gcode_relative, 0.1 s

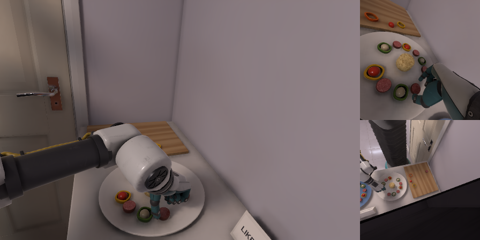R 451 -540 35, 0 0 -100, 99 13 0, 24, tips 15 20 124, 15 74 125, 6 43 73, -10 39 64, -22 40 58. Base. Camera 157 -765 432, 75 53 -39, 61 -79 11

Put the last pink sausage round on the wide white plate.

G91 G1 X5.8 Y14.4 Z11.0 A0.0 B0.0 C0.9 S29.8
M100 (thumb) -0.1 -1.9 0.0
M100 (index) 0.0 1.9 0.0
